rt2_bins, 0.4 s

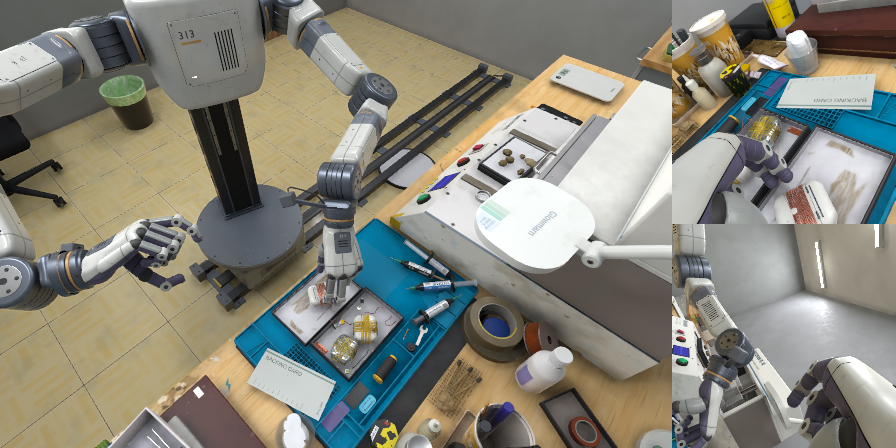R 650 -204 236, 42 74 -52, -29 66 69, 39, tips 15 10 115, 15 84 116, 7 44 74, -10 40 66, -21 39 59. L 696 12 53, -6 -21 -98, -98 22 1, 59, tips 15 -11 124, 23 -83 125, 6 -88 125, -10 -41 64, -21 -38 58. Camera 1043 -157 731, -55 31 -78, 47 88 1

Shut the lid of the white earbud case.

0 128 128 128 128 128 128 150 128 128 128 128 128 128 128 128 128 128 128 128 128 128 128 102 152 174 128 128 128 103 128 128 128 128 128 128 128 129 128 128 129 129 128 127 129
